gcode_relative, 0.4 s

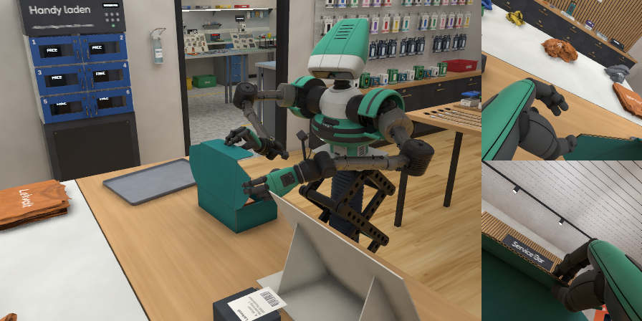R 612 2 255, 98 1 -18, 18 0 98, 3, tips 15 38 123, 24 56 127, 5 56 127, -10 40 59, -22 40 53. L 695 241 214, 31 -86 -42, -94 -34 0, 38, tips 15 -21 124, 23 -73 125, 6 -73 125, -10 -40 66, -22 -40 60. Base. Camera 1343 1133 706, -53 -77 -35, -82 57 -2

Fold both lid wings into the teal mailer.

T1 G91 G1 X-34.4 Y-25.0 Z8.3 A3.4 B3.1 C1.6 S25.1
T1 M100 (thumb) -0.1 -11.6 0.6
T1 M100 (index) -0.3 16.2 -0.9
T1 M100 (middle) 0.2 14.4 -1.6
T1 M100 (ring) 0.1 0.0 3.0
T1 M100 (little) -0.1 0.5 2.9
T2 G91 G1 X0.0 Y0.0 Z0.0 A0.0 B0.0 C0.0 S37.4
